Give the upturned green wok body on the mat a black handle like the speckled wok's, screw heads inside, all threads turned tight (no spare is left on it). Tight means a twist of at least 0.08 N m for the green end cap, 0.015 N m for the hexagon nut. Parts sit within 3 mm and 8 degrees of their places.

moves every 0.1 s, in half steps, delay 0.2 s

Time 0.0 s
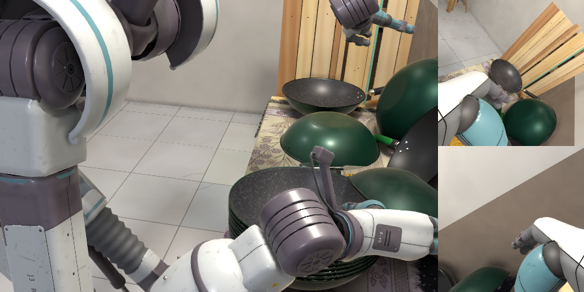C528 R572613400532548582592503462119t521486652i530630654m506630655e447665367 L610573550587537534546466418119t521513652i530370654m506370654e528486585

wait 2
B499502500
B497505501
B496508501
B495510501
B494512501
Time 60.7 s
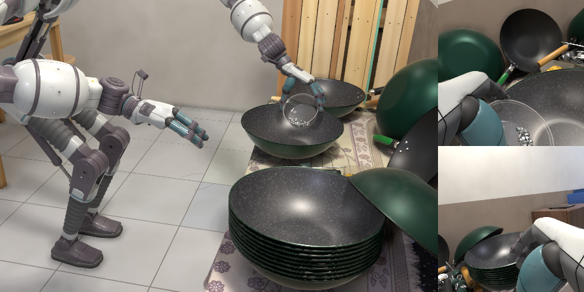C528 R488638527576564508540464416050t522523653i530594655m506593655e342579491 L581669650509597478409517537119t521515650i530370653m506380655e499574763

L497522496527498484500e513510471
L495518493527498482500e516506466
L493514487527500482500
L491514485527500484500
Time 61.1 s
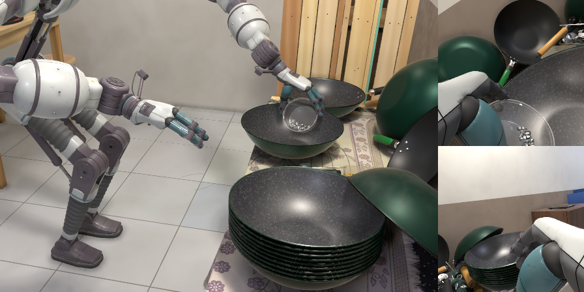C528 R488638527576564508540464416050t522523653i530594655m506593655e342579491 L581674650521598497411521540119t522514651i530370653m506379655e501577757

L491512484527500484500
L489512484527500482500
L489510484525500483500e514508456
L491506485520500486500e513504461
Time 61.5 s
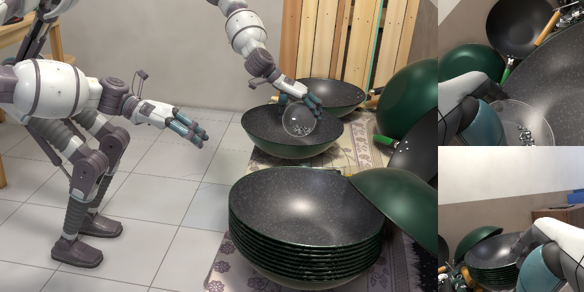C528 R488638527576564508540464416050t522523653i530594655m506593655e342579491 L579676647533593516414523545119t522514651i530370653m506379655e504580748

L496500491515500491500
L495502493513500493500
L495500493513500491500
L494500491513500491500
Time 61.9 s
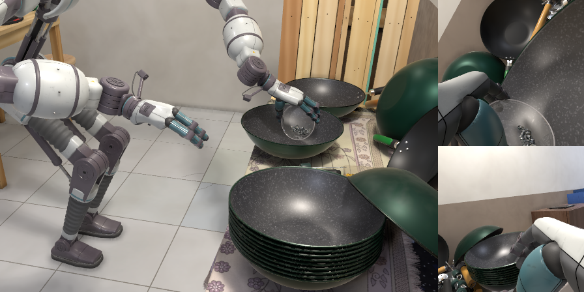C528 R488638527576564508540464416050t522523653i530594655m506593655e342579491 L578677646542586528416525548119t522514651i530370653m506379655e506581742

L495500493511500494500
L497500495507500496500
hold
hold
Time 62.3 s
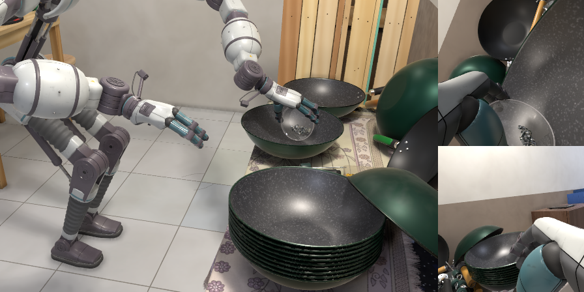C528 R488638527576564508540464416050t522523653i530594655m506593655e342579491 L577677644547581535418526550119t522514651i530370653m506379655e507582738

hold
L496500501502500498500
L494500499505500497500
L491500498507500496500
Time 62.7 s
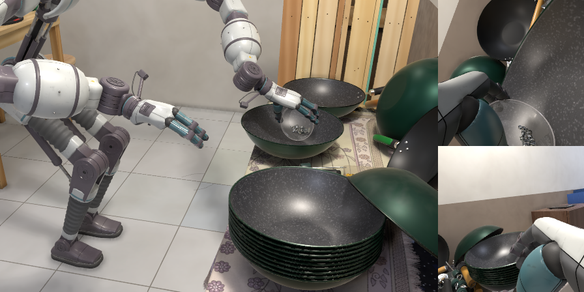C528 R488638527576564508540464416050t522523653i530594655m506593655e342579491 L577677644547581536418526551119t522514651i530370653m506379655e507582738

L491498498507500495500
L489498498507500495500e504496489
L489498498507500496500
L491498498507500496500
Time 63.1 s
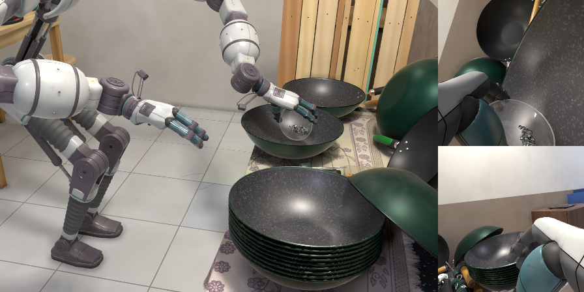C528 R488638527576564508540464416050t522523653i530594655m506593655e342579491 L575677644550577539418526552119t522514651i530370653m506379655e508582736

L492502500507500496500
hold
L498500500
hold
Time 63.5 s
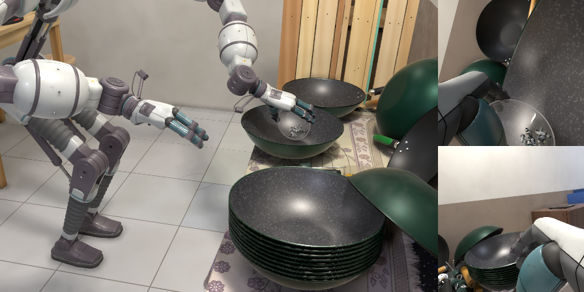C528 R488638527576564508540464416050t522523653i530594655m506593655e342579491 L574677644552574543419525553119t522514651i530370653m506379655e508582734

hold
hold
hold
hold
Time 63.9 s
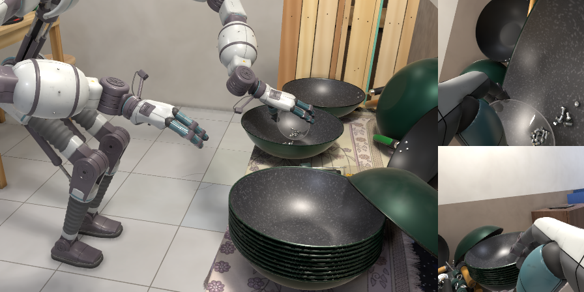C528 R488638527576564508540464416050t522523653i530594655m506593655e342579491 L573677644552574543419525553119t522514651i530370653m506379655e508582734

hold
hold
hold
L506498509487500507500
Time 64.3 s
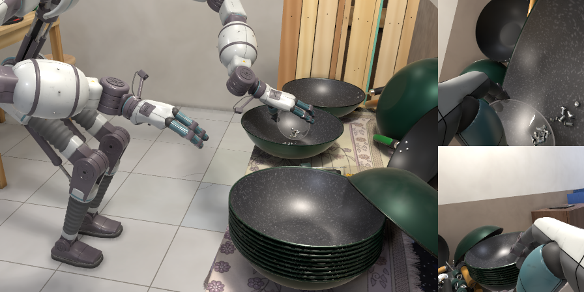C528 R488638527576564508540464416050t522523653i530594655m506593655e342579491 L573677644552574543419525553119t522514651i530370653m506379655e508582734

L512496518473500516500
L515496524467500521500e486484562
L516494521467500521500e485482558
L518490517467500521500e483486556
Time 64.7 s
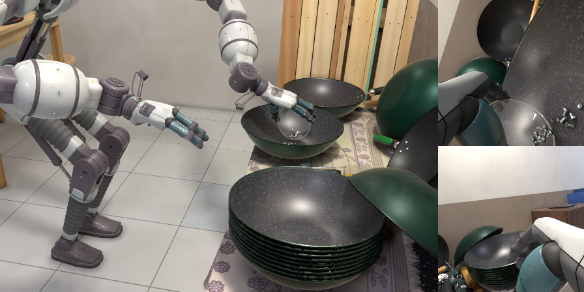C528 R488638527576564508540464416050t522523653i530594655m506593655e342578491 L575677646546582534417525550119t522514651i530370653m506379655e506580742

L520486516467500521500e482486555
L521484514467500521500e483486548
L521482512467500521500e484486544
L516482511467500521500e485488540
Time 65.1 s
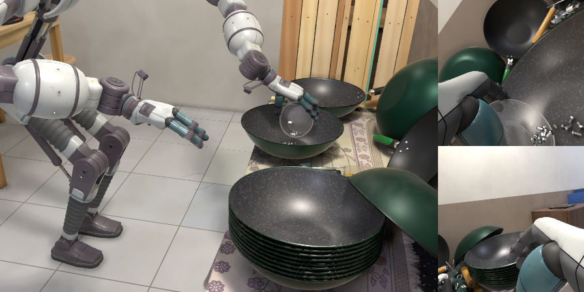C528 R488638527576564508540464416050t522523653i530594655m506593655e342578491 L578675649532594513413523544119t522514651i530370653m506379655e503577753

L512480508467500519500t498497500i501504501m499505499e485488538
L507476505467500519500
L503476505469500520500
L501476504469500520500
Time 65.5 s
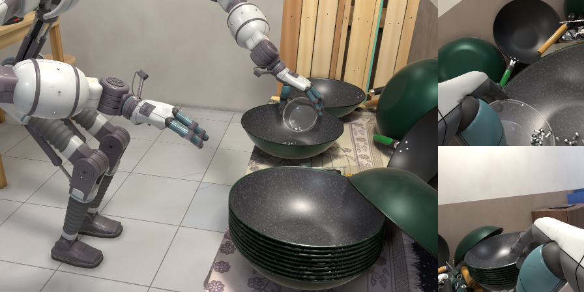C528 R488638527576564508540464416050t522523653i530594655m506593655e342578491 L581671650517598490410520539118t521513651i530370653m506380655e500575761

L500478502467500521500
L500478498467500521500
L498478490467500519500e501476506
L488476470469492516500t501498501i499503501
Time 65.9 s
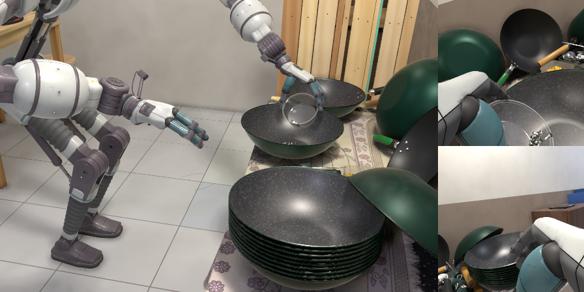C528 R488638527576564508540464416050t522523653i530594655m506593655e342578491 L580666649502594467407514535117t520513651i530371653m505380655e498571766

L478476451472482514500
L467478437474478513500
L465474429474478511500
L465474425471478510500e478582490
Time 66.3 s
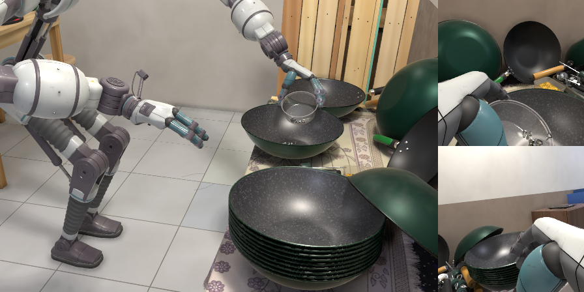C528 R488638527576564508540464416050t522523653i530594655m506593655e342579491 L576661640495585447403509524119t521514651i530371653m505380654e496578767

L465476425471476510500e478584482
L465478425471476510500e478586474
L464484424473478509500
L464494420483480505500
